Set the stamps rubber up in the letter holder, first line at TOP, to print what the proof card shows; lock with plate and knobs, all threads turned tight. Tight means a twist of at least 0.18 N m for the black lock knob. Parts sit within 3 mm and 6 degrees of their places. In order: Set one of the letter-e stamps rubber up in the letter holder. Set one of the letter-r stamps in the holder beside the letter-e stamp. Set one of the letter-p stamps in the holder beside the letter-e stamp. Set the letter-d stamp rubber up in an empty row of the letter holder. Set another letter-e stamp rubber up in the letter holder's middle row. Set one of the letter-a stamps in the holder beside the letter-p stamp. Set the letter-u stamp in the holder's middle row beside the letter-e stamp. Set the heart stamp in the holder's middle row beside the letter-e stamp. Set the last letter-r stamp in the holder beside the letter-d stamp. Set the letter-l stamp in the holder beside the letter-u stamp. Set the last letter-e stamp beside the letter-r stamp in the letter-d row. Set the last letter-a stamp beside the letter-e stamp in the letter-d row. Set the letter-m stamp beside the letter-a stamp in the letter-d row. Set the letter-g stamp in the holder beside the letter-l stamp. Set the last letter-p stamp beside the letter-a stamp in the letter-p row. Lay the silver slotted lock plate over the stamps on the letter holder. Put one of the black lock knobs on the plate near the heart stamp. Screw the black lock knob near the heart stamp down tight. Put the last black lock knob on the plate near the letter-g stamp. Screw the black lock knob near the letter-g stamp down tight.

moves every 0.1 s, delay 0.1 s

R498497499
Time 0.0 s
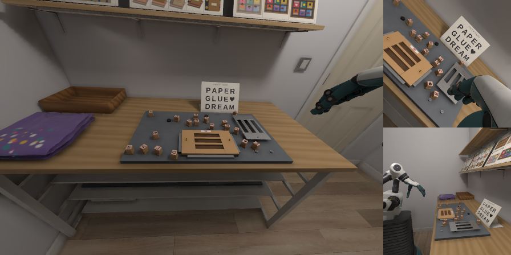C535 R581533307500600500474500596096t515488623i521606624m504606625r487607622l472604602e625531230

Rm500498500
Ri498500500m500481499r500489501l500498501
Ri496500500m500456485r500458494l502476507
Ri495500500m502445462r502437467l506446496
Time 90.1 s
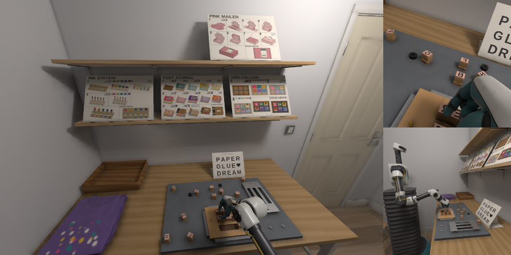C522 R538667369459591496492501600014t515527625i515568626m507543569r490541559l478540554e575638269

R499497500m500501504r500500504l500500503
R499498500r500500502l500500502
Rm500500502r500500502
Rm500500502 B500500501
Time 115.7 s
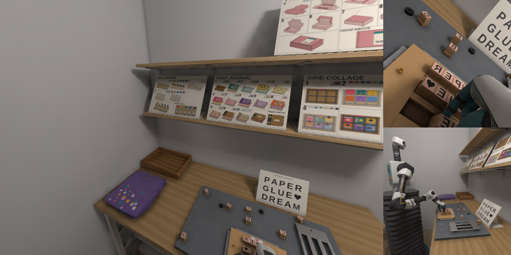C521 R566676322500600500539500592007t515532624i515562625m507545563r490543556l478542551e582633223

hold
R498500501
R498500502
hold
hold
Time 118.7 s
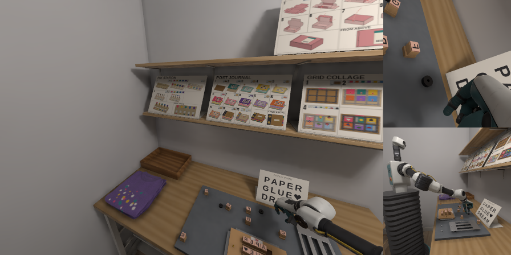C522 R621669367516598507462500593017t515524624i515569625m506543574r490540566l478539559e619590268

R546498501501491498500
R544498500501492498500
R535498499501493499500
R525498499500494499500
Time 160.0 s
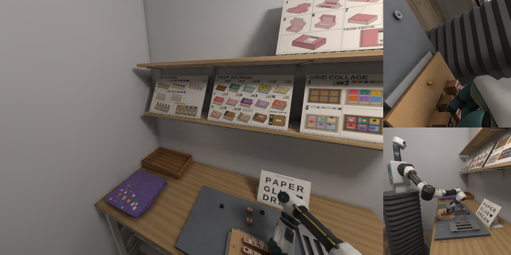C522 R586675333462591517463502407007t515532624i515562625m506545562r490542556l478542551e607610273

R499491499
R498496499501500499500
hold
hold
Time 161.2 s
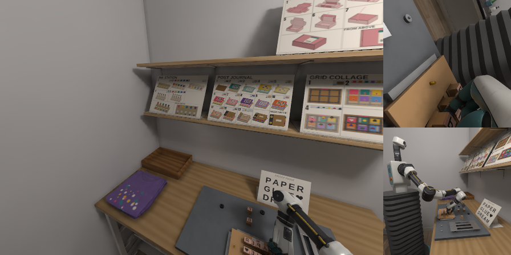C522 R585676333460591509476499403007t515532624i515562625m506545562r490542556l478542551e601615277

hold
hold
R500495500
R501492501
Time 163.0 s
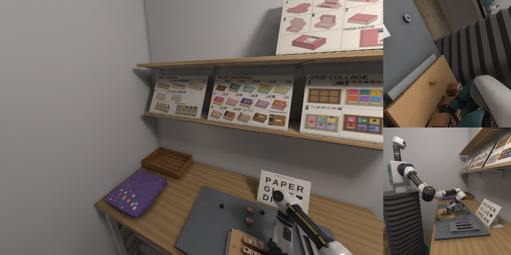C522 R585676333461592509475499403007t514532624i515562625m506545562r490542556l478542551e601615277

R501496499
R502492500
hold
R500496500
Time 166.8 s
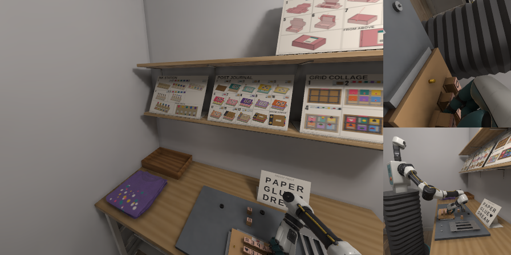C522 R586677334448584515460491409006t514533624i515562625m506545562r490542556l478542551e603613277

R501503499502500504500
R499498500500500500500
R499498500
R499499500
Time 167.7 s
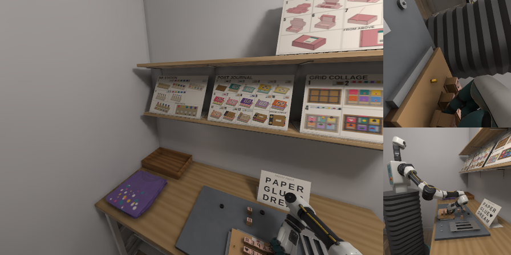C522 R586677334446583516459491409006t515532624i515562625m506545562r490542556l478542551e604612277

R500488499500500500500
R500484499
R499483499
R499485501500502500500
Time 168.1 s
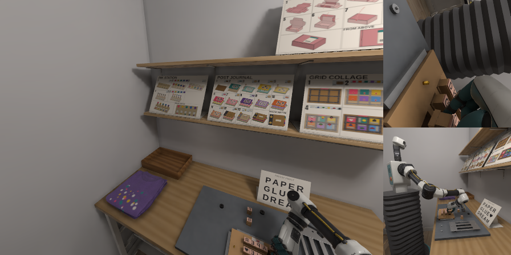C522 R586672334446583516460491409007t516532624i515562625m506545562r490542556l478542551e607608276

R502490510500510500500
R505495521500520500500
R507501534500531500500
R508507543500539500500
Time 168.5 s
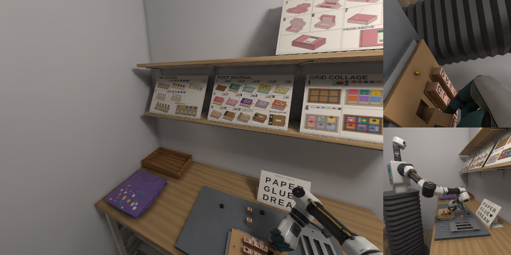C522 R589670343453583530436491424007t516532624i515562625m506545562r490542556l478542551e609605277

R507515539500536500500
R505520529501527500500
R502519515501515500500
R500513506501506500500
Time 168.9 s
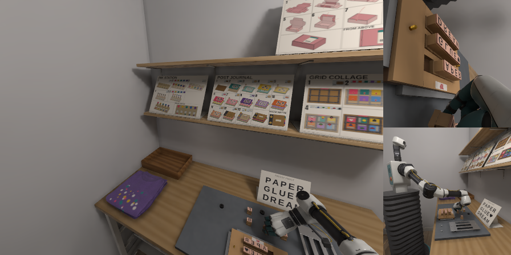C522 R592678357468583546411491455007t516532624i515562625m506545562r490542556l478542551e605609278

Rt500511497
hold
hold
hold
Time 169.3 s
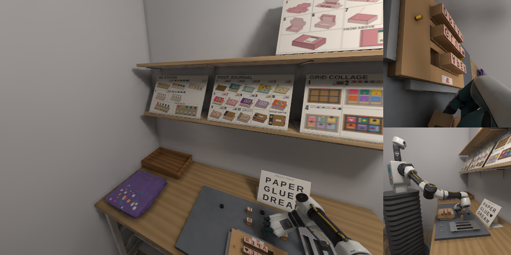C522 R592680357468583547411491456007t516532624i515562625m506545562r490542556l478542551e604610279

R499499499
R499500499500500499500
R498501499
R498501498
R499501498
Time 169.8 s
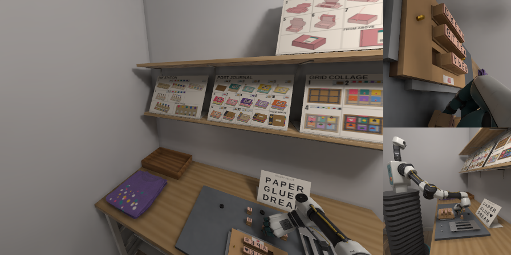C522 R592681357469583547411491456007t516532624i515562625m506545562r490542556l478542551e604611279

R500501497
R500501497
R500501498
R499501498
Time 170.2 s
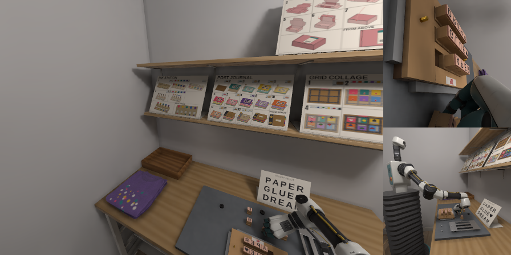C522 R592681356469583547411492456007t514532624i515562625m506545562r490542556l478542551e604611279

R499501498
hold
hold
R499499499t503508498i502490497
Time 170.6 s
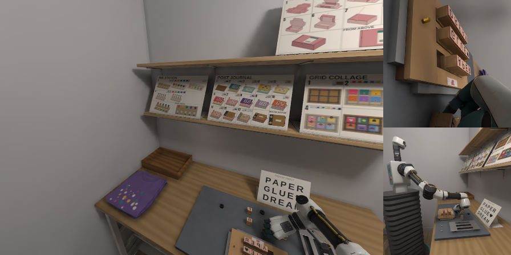C522 R593682356469583547411492456007t513532624i515562625m506545562r490542556l478542551e604611279

Rt501503499i500497499
R499499499t500499500i500501500
Rt500497500i500503500
Rt500495500i500505500
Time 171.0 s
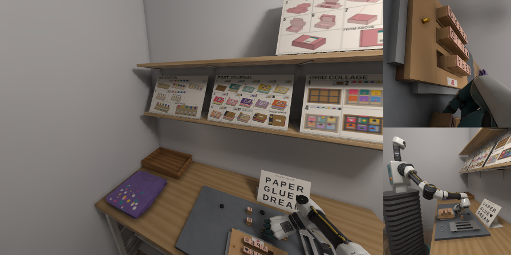C522 R593682356469583547411491456008t513531624i515564626m506545562r490542556l478542551e604611278

R499498499t502493501i500506500m500499505r500500503l500499501
R499493499i500504500m500499506r500499504l501498505
R500488498m500500506r500500505l500499504
R500483497t501499500m500500506r500500504l500499503
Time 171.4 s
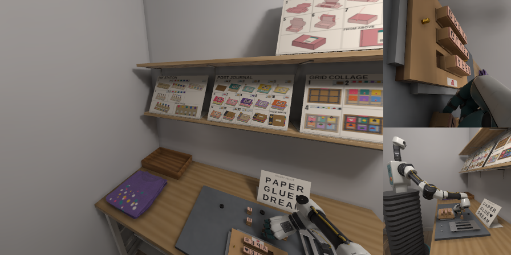C522 R593680356469583547411492456017t515525625i515570626m506544567r490542559l478540554e606609277

R500480497m500499505r500500503l500500502
R500480498i500499500m500499504
R499481499500501500500m500500502r500500502l501500502
R496483503499508499500m500500502r500500502
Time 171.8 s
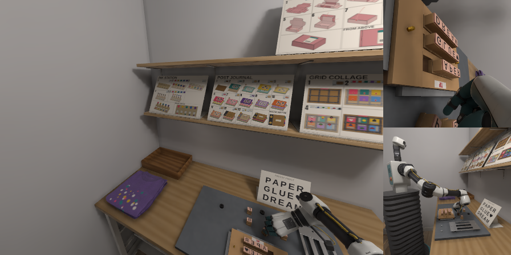C522 R593673355469583547410492456017t515524625i515570626m507543573r490542563l478540557e611603275

R492486508498515499500l500500502
R488491513497525499500r500499501
R486496516497534499500r500499501
R487498514497532499500l501499501
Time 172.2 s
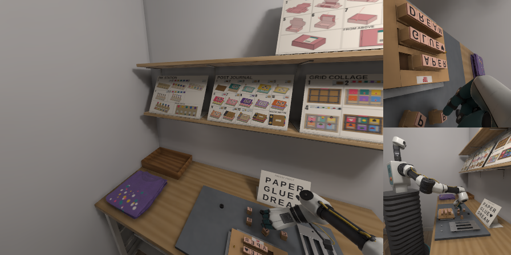C522 R590669359485585550402492484017t515524624i515569626m507543574r490541565l478540559e617593270

R490498510498524500500r500499501
R492498508498519500500
R494499507498517500500
R494499507499517500500
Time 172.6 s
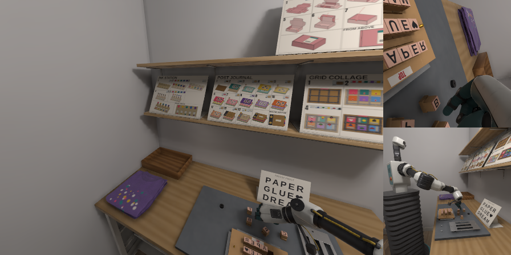C522 R587669364503588548402493520017t515524624i515569626m507543574r490540566l479539560e619590268

R493498507499517500500
R492498506498518500500
R493498505498519500500
R494498505498519501500
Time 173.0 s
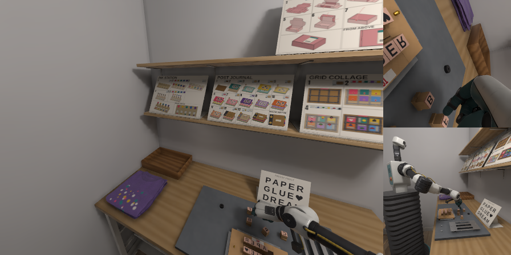C522 R586669366515589543410494544017t515524624i515569626m507543574r490540566l479539560e616600263

R495498505499519501500
R495498506499519500500
R495499506498522501500
R495498506497530502500
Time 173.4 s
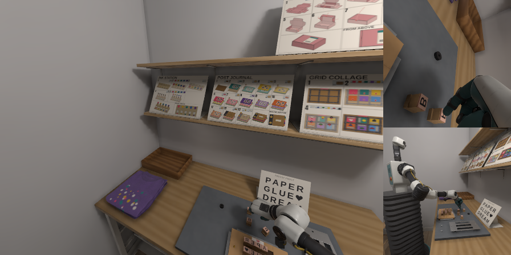C522 R584669369525590535427494568017t515524624i515569626m507543574r490540566l479539560e608614260

R495498506497536502500
R496498505497541503500
R497499503497546504500
R500499499498549504500
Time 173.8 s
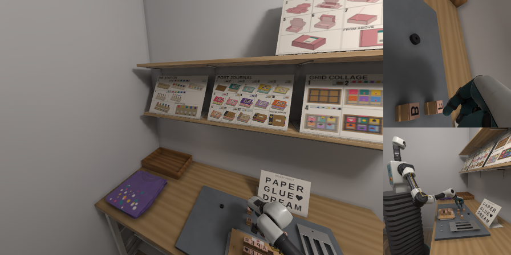C522 R583669370533593513474496597017t515524624i515569626m507543574r490540566l479539560e587632264

R502499495499549505500
R505498491499549505500
R507498488500550505500
R509499485501548505500
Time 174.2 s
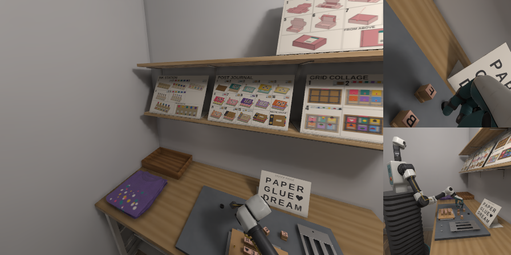C522 R585669366525596489546498589017t515524624i515569626m507543574r490540566l479539560e571638273

R510499482502544504500
R509499484502535502500
R507499488501523501500
R504498493500512501500
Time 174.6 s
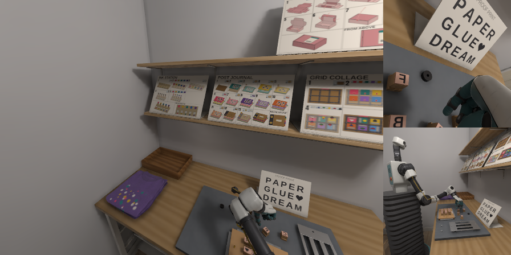C522 R588669360511598482587499549017t515524624i515569626m507543574r490540566l479539560e568638277

hold
hold
R499499499
hold
hold
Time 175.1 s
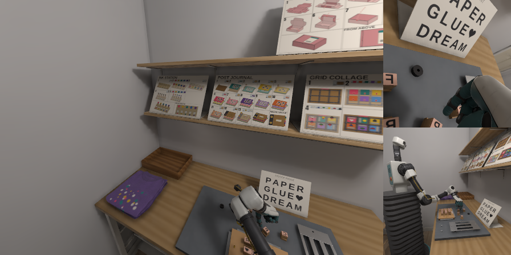C522 R589669359509598481590500543017t515524624i515569626m507543574r490540566l479539560e568637278

hold
R499499498
hold
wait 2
R503507498500499500500
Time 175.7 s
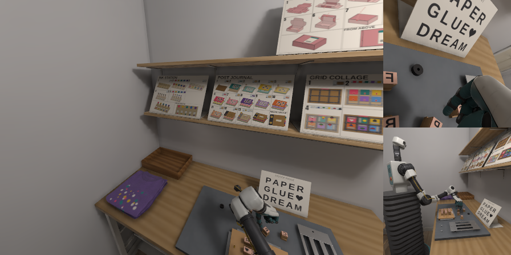C522 R589669358509598481590500543017t515524624i515569626m507543574r490540566l479539560e568638278

R507515496500498500500
R508519494
R506518494500499499500t500505500i500495500
R502513496
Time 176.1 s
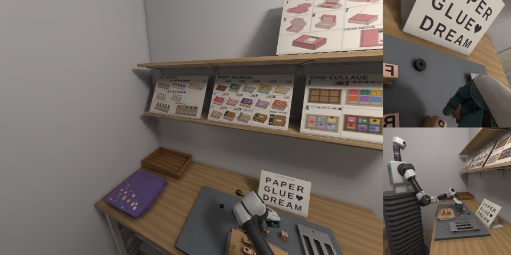C522 R592677357509598481589500545016t515525625i515568626m507543574r490540566l479539560e570638274

R500507498t500505500i500495500
R499502499t500505500i500494500
Rt500504500i500494500
Rt500504500i500496500
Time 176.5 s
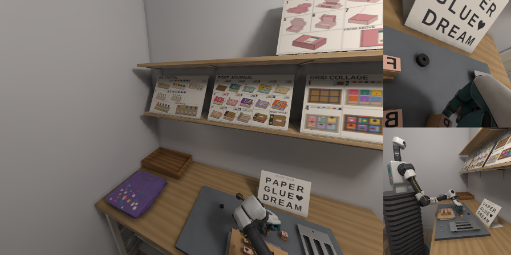C522 R592679356510598481589500545008t515530625i515563626m507543574r490540566l479539560e569639273

Rt500504498i501495498
Rt501509497i502490496m500500497r500500497l500501498
Rt501513496i502486495l501500497
Ri502488496m500500497r500500497
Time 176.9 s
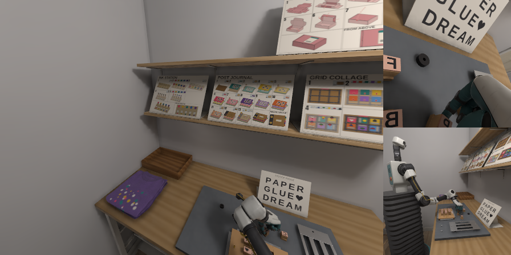C522 R592679356510598481589500545007t515530624i516561625m507543572r490540564l479539558e569639273

Rm500500497r500500497l501500497
R499495499t501513496m500500497r500500497
R499488499m500500497r500500497l500500498
R499480499m500500497r500500497l500500498
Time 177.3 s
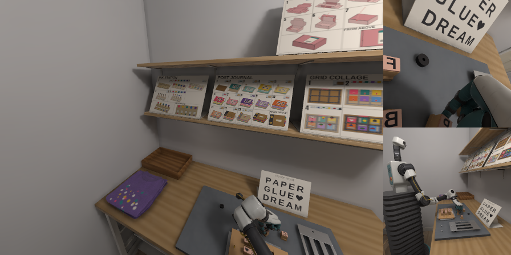C522 R592677356510598481589500545006t515531624i516561625m507544569r490540561l479539555e570638273

R498471495500496501500
R496466488500490502500m500500497r500501497l500501498
R493475474498478503500
R490487462497468503500m500500497l500501498
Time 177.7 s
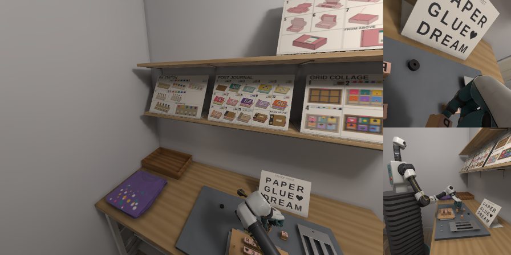C522 R591666350511598482580502560006t515531624i516561625m507544565r490541558l479540553e581636266

R488495460497467503500
R488498463496469503500m500501498r499501499l500501499
R489504472496476503500
R492512483497485503500
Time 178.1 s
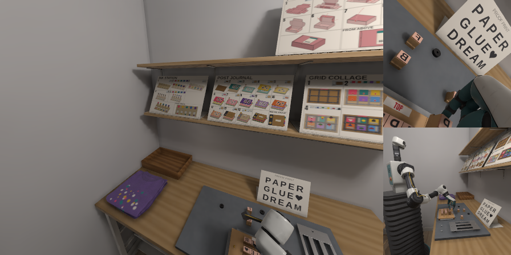C521 R587666336515597483547508588007t515531624i516561625m507544563r490541556l478541551e603620250

R495516493499493502500r500502499l500501500
R497515499
R498510500
R498504501
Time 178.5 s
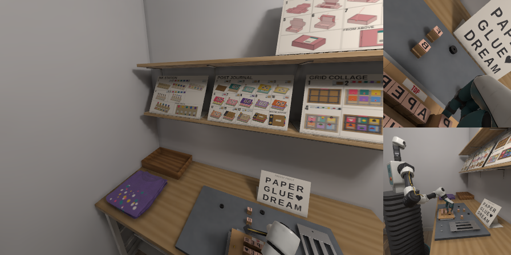C522 R586672333515597483541510591007t515531624i516561625m507545563r490543556l478542551e603621245

hold
hold
hold
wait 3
R498499501
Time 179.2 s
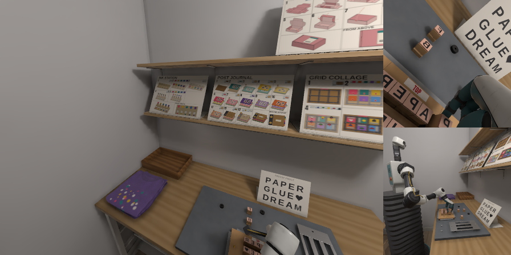C522 R586672334514598483541510591007t515531624i516561625m507545563r490543556l478542551e602622245

hold
hold
Rt502513496
hold
R497500501500501499500
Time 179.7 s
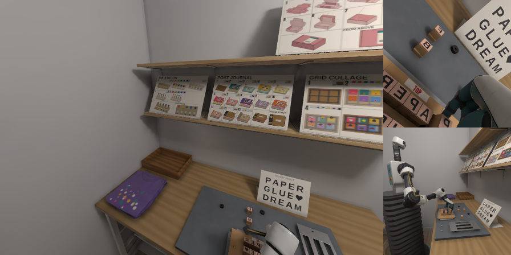C522 R586672334514598483541510591007t515531624i516561625m507545563r490543556l478542551e602622245

R495501502500502499500
R495501502500502499500
R497501501
R499502502
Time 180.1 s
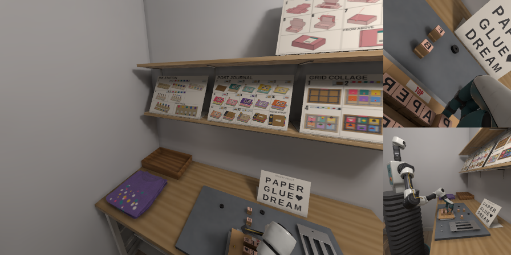C522 R585673334515597483543509590007t516531624i516561625m507545563r490543556l478542551e597627245

R500503503
R500504503501500500500
R499503501503500499500
R498502498505500497500
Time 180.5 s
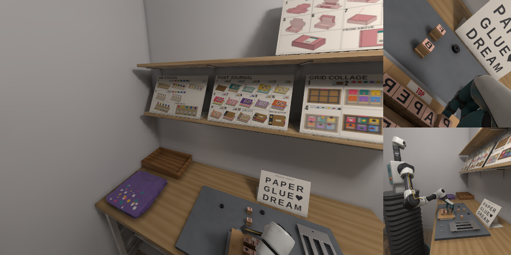C522 R585675335515597484543508590007t515531624i516561625m507545563r490543556l478542551e595628244

R497502497506500497500
R497503497505500497500
R498502499503500498500
hold
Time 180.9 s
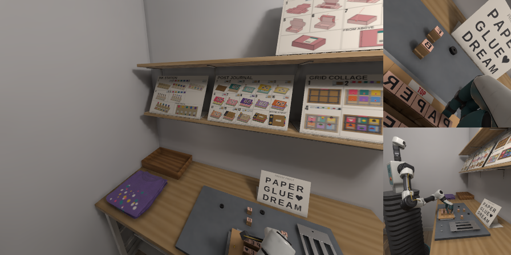C522 R585676334519598491543500590007t516531624i516561625m507545563r490543556l478542551e591631240

hold
hold
Rt501506498i500494498
R499499501t500501500i500500501
Rt500498500i500502500
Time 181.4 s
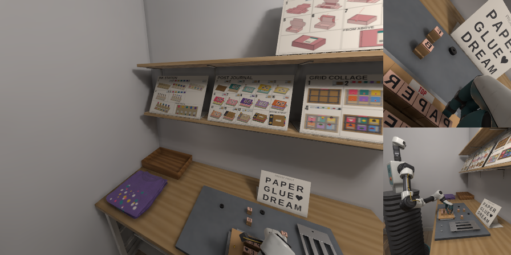C522 R585676334519598492543499590007t515531624i516561625m507545563r490543556l478542551e591631240

Rt500496500i500504500
hold
R499496500
R498489500
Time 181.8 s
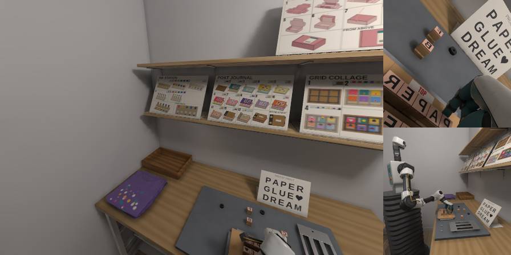C522 R585676334519598492543499590013t515528624i516565626m507545563r490543556l478542551e592630240

R497481497500502501500t500494500i500506500m500499502r500499502l500499501
R492471488502506504500t500483500i500518500m500499506r500498504l501498503
R485467477503511506500m500498507r500497505l501498506
R478475464505517509500t500488500m500499507r500499506l500499504
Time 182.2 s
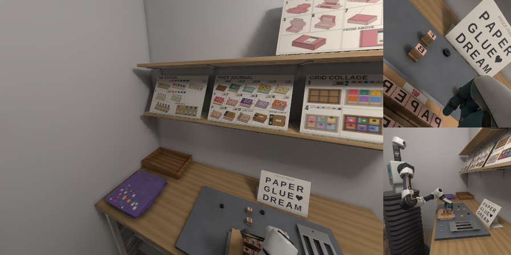C522 R583667330515599493549499587028t515517624i515577626m507543567r490541559l478540553e599624239

R475487458507521510500m499500505l500500502
R479495464506518508500m499501504r500500504l500500502
R485498477504512505500r500500502
R492500490r500500502
